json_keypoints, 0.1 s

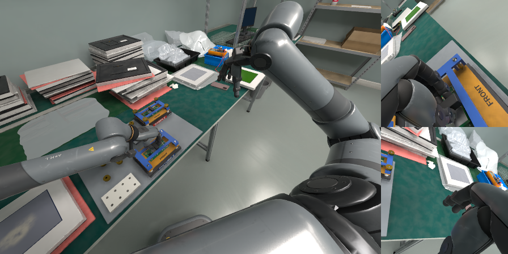R 504 -291 334, 0 0 -100, 100 0 0, 96, tips 17 -13 122, 29 106 123, 6 107 125, -18 107 121. L 483 41 98, 4 -2 -100, -49 87 -3, 10, tips 17 -32 123, 25 -59 124, 6 -58 125, -13 -40 59. Base. Camera 125 -23 597, 63 -19 -75, -29 -96 0
{"right": {"points": [504.4, -291.5, 454.1, 446.4, -291.4, 334.1, 562.4, -291.4, 334.1], "thumb": [16.8, -12.7, 121.9], "index": [29.1, 106.0, 123.5], "middle": [5.6, 107.0, 124.6], "ring": [-18.0, 106.8, 121.1]}, "left": {"points": [479.0, 43.3, 217.5, 476.0, 54.5, 97.1, 490.9, 28.2, 98.1], "thumb": [16.9, -32.2, 123.2], "index": [24.6, -59.3, 124.5], "middle": [5.6, -58.4, 125.0], "ring": [-13.3, -40.3, 58.5]}, "base": [0.0, 0.0, 0.000]}

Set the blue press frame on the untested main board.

{"right": {"points": [504.3, -291.6, 454.2, 446.2, -291.5, 334.2, 562.2, -291.5, 334.2]}, "left": {"points": [478.9, 43.2, 216.0, 478.6, 49.9, 95.7, 488.4, 32.5, 96.4], "thumb": [18.8, -54.9, 114.5], "index": [23.6, -48.1, 120.4], "middle": [5.6, -46.6, 119.5], "ring": [-13.2, -40.3, 59.3]}}
